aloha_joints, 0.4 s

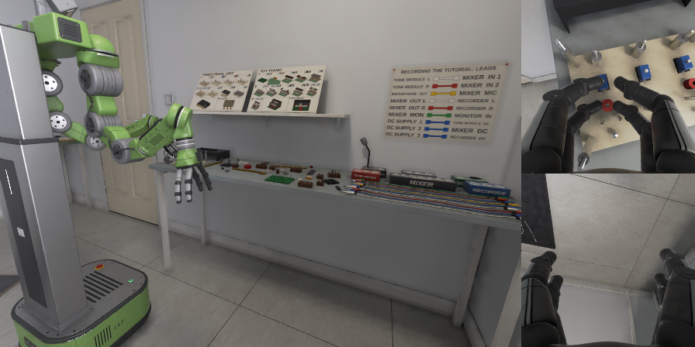R joints 92 -8 53 77 124 143 19, 64 -649 841, -1 -20 -98, 98 21 -5, 126, tips 18 -74 147, 18 74 147, -18 74 147, -18 -74 147. L joints -21 5 38 71 148 95 -113, 640 -3 835, 56 -15 -82, -27 -96 0, 13, tips 18 14 147, 18 -14 146, -18 -15 147, -18 14 147. Torso joints 629. Base. Camera -546 -1176 1107, 88 41 -24, 43 -90 2
[-0.367, 0.091, 0.659, 1.242, 2.587, 1.649, -1.979, 0.10, 0.018, 0.014, 0.147, 0.018, -0.014, 0.146, -0.018, -0.015, 0.147, -0.018, 0.014, 0.147, 1.611, -0.138, 0.929, 1.342, 2.165, 2.494, 0.336, 1.00, 0.018, -0.074, 0.147, 0.018, 0.074, 0.147, -0.018, 0.074, 0.147, -0.018, -0.074, 0.147, 0.629, 0.000, 0.000, 0.000]

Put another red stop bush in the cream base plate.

[-0.368, 0.091, 0.651, 1.239, 2.595, 1.635, -1.971, 0.10, 0.018, 0.015, 0.146, 0.018, -0.014, 0.147, -0.018, -0.010, 0.145, -0.018, 0.008, 0.144, 1.611, -0.137, 0.928, 1.342, 2.165, 2.493, 0.336, 1.00, 0.018, -0.074, 0.147, 0.018, 0.074, 0.147, -0.018, 0.074, 0.147, -0.018, -0.074, 0.147, 0.629, 0.000, 0.000, 0.000]
